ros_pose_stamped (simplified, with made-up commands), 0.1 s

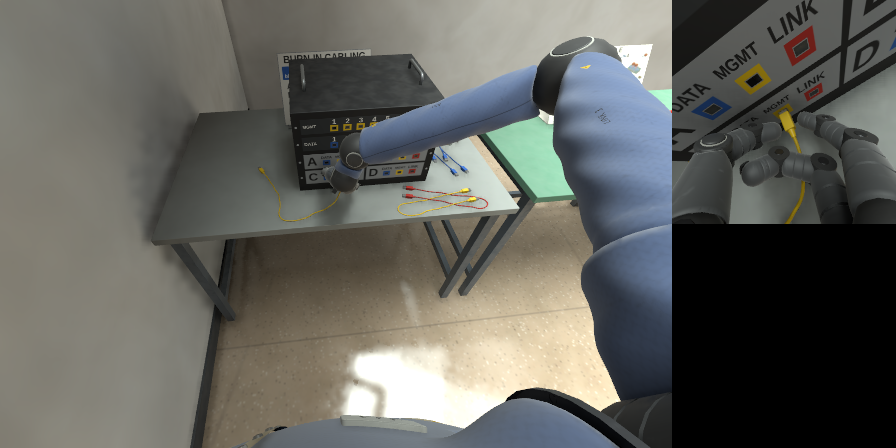R 928 -125 863, 73 -4 -68, -43 -80 -42, 0, tips 0 -15 169, 15 27 178, -15 -25 119. Base. Head -7 49. Camera 134 -16 1564, 64 -8 -76, -13 -99 0
pose: {position: {x: 0.9280, y: -0.1246, z: 0.8634}, orientation: {x: -0.866, y: 0.297, z: -0.387, w: 0.109}}
gripper: {position: 0.0000}
thumb: {thumb_x: 0.0000, thumb_y: -0.0147, thumb_z: 0.1689}
index: {index_x: 0.0152, index_y: 0.0267, index_z: 0.1778}
middle: {middle_x: -0.0152, middle_y: -0.0251, middle_z: 0.1190}
base: {forward: 0.0000, left: 0.0000, turn_left: 0.000}
head: {pan: -0.126, tilt: 0.862}

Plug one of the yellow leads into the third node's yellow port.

pose: {position: {x: 0.9181, y: -0.1209, z: 0.8612}, orientation: {x: -0.841, y: 0.328, z: -0.423, w: 0.074}}
thumb: {thumb_x: 0.0000, thumb_y: -0.0146, thumb_z: 0.1689}
index: {index_x: 0.0152, index_y: 0.0275, index_z: 0.1775}
middle: {middle_x: -0.0152, middle_y: -0.0252, middle_z: 0.1187}
base: {forward: 0.0000, left: -0.0001, turn_left: -0.001}
